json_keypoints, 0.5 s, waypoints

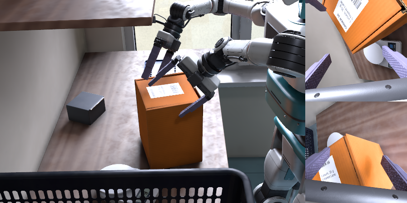R 507 -232 250, 51 35 -79, -41 -70 -58, 126. L 491 -8 299, 62 -34 -71, -60 38 -71, 126. Base. Camera 693 1160 1045, -11 -84 -54, -98 17 -6
{"right": {"points": [446.0, -274.5, 343.9, 537.1, -180.8, 292.1, 477.0, -283.5, 207.2]}, "left": {"points": [416.9, 32.6, 383.8, 447.9, 19.6, 247.3, 535.1, -36.1, 350.9]}, "base": [0.0, 0.0, 0.000]}

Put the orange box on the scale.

{"right": {"points": [445.8, -274.0, 343.5, 536.8, -180.4, 291.6, 476.7, -283.1, 206.7]}, "left": {"points": [432.5, 16.4, 343.9, 462.1, 28.0, 207.0, 532.7, -67.7, 292.4]}}
